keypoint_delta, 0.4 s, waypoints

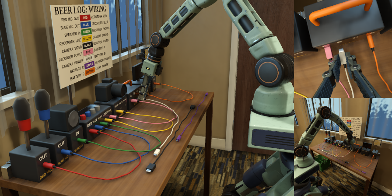R -35 414 1356, -32 94 12, 36 1 93, 16. Base. Camera 480, -1 30 95, 100 3 0

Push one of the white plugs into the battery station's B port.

R496501504506499514495499485
